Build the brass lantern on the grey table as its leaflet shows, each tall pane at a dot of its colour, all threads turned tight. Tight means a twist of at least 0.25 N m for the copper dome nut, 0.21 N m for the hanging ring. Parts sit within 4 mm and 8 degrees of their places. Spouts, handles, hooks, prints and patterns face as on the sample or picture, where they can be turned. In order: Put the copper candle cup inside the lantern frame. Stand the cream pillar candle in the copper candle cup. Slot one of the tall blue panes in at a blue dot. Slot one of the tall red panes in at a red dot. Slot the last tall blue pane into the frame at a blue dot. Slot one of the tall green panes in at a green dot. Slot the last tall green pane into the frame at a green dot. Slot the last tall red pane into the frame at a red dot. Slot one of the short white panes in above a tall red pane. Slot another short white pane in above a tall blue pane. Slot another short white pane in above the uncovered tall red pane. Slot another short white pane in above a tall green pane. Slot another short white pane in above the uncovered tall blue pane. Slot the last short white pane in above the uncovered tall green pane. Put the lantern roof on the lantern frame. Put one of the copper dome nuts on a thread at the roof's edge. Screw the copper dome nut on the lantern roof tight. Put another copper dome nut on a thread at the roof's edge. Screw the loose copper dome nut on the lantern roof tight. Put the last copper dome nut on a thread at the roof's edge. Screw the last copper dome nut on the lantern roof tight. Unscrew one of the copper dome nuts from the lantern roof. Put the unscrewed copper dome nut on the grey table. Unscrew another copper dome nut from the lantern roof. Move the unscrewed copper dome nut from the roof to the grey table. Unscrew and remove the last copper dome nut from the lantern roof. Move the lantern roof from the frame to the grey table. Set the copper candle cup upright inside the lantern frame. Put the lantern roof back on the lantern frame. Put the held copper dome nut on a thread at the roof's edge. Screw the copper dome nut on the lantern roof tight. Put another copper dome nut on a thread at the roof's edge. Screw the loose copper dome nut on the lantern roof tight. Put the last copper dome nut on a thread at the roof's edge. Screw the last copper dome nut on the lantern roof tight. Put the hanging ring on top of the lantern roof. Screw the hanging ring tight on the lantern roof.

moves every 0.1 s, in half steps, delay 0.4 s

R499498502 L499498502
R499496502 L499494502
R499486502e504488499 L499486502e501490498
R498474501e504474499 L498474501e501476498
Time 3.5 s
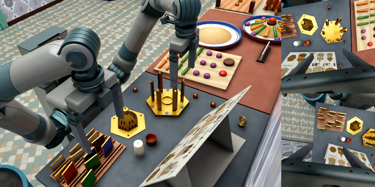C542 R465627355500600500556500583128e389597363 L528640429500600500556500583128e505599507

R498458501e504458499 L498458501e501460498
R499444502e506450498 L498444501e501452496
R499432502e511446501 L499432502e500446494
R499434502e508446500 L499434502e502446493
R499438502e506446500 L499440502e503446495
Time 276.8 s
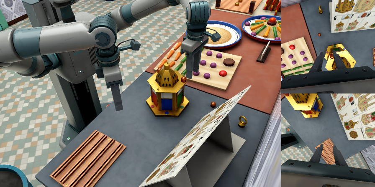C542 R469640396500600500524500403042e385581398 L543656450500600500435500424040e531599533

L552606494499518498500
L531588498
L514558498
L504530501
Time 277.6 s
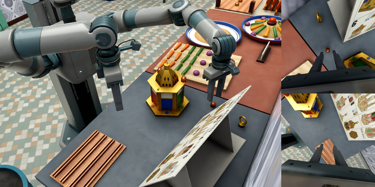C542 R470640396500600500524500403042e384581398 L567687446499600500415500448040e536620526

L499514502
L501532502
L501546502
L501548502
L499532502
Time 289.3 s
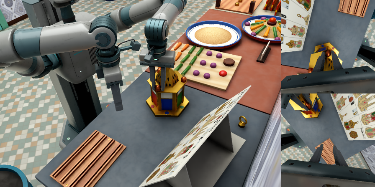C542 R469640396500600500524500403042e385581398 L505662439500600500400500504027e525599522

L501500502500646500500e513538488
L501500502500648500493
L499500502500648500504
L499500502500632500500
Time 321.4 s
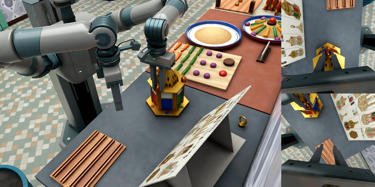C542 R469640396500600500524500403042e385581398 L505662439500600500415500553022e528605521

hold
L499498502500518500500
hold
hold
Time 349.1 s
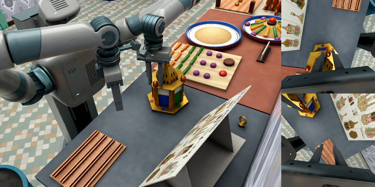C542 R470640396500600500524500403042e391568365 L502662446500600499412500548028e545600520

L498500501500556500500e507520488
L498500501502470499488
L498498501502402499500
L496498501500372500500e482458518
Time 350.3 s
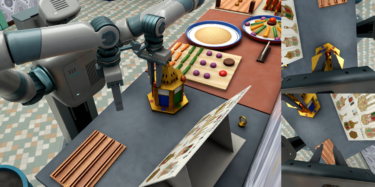C542 R470640396500600500524500403042e391568365 L502662446500600499409500541022e544597521

hold
hold
L498498501500542500510
L496496501500586500505e515530487
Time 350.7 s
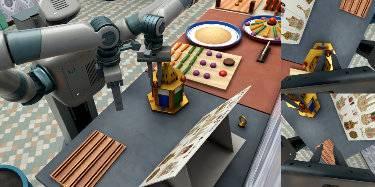C542 R470640396500600500524500403042e391568365 L502662446500600499401500511022e542595521

L498498501500622500500
L498498501500634500500e522544481
L498498501500636500500
L498498501500636500500
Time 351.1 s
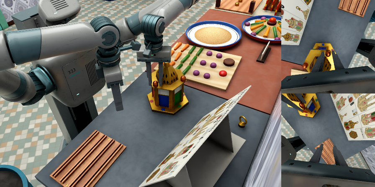C542 R470640396500600500524500403042e391568365 L502662446500600499404500529027e544597521

L499498502500636500500e517544479
L499500502500622500500
L498500501500548500500
L498500501500460500489
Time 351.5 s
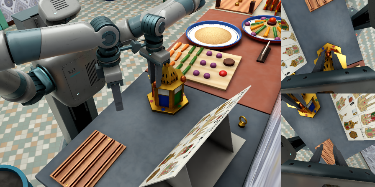C542 R470640396500600500524500403042e391568365 L502662446499600500443500582027e546602519

L498498501502392499500e485464513
L498498501502362499500
L498498501502356499500
L498498501502354499493e478450517
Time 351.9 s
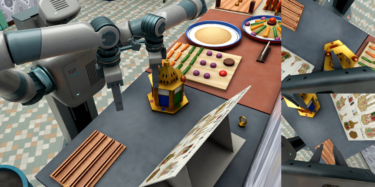C542 R470640396500600500524500403042e391568365 L502662446499600500493500600027e549609516

L498498501502354499504
L498498501502368499500
L498498501500446500500
L498498501500536500510e507512494
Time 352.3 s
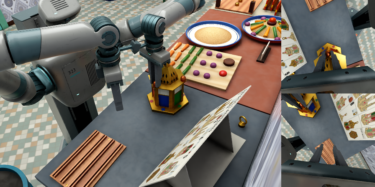C542 R470640396500600500524500403042e391568365 L502662446499600500421500561022e545601519

L496498501500606500505
L499498502500636500500
L499498502500644500500e524550481
L499498502500646500500
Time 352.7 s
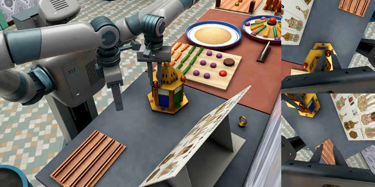C542 R470640396500600500524500403042e391568365 L502662446499600500403500522032e543597521

L498498501500646500500e519546478
L498498501500632500500
L498500501500554500500
L498500501500464500489e495490504
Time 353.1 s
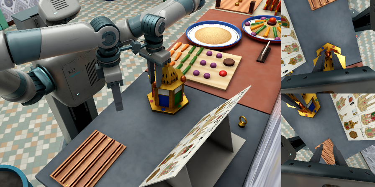C542 R470640396500600500524500403042e391568365 L502662446499600500439500579027e546602519

L498498501500394500500
L498498501500364500500
L498498501500354500500e480454518
L498498501500352500493
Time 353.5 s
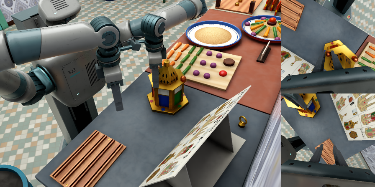C542 R470640396500600500524500403042e391568365 L502662446499600500487500599023e548608516

L498498501502352499500e476448517
L498498501502370499500
L498498501502446499500
L498498501500536500510e507512494
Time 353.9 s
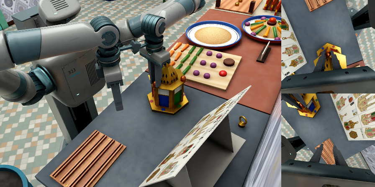C542 R470640396500600500524500403042e391568365 L502662446499600500427500569023e546603519

L496498501500606500505
L499498502500636500500
L499498502500646500500e523550479
L499498502500646500500
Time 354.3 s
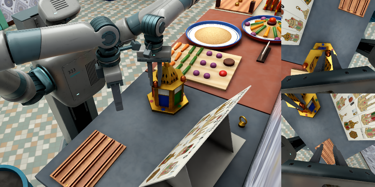C542 R470640396500600500524500403042e391568365 L502662446500600500402500522033e543596521

L498498501500648500500
L498498501500632500500e517544479
L498500501500558500500
L498498501500470500488
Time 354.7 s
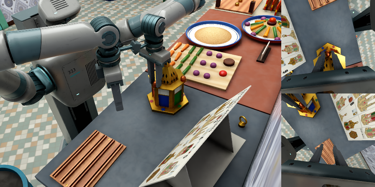C542 R470640396500600500524500403042e391568365 L502662446499600500439500579028e546602519

L498498501500402500500e487468514
L498498501500372500500
L498498501500364500500
L498498501502362499500e480454516
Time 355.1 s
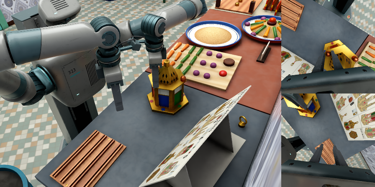C542 R470640396500600500524500403042e391568365 L502662446499600500489500599023e548608516

L498498501502362499500
L498498501502370499500
L498498501502406499500
hold
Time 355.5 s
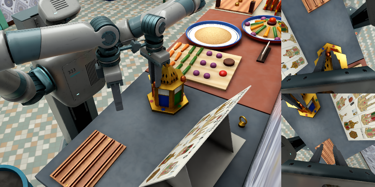C542 R470640396500600500524500403042e391568365 L502662446499600500432500573022e547603518

hold
L498498501500496500500
hold
hold
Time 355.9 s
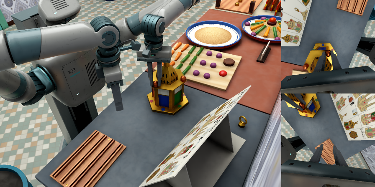C542 R470640396500600500524500403042e391568365 L502662446500600500401500513022e543596521

L498498501500544500510e507512494
L496498501500586500505
L496498501500622500500
L499498502500632500500e522546483
L501498502500636500500
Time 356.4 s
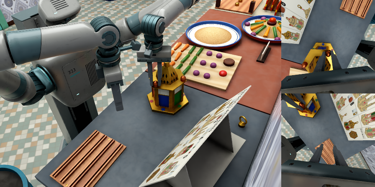C542 R470640396500600500524500403042e391568365 L502662446500600500401500511022e543596521

L499498502500636500500e518544482
L498498501500638500500
L498498501500622500500
L498498501500548500500e506514490
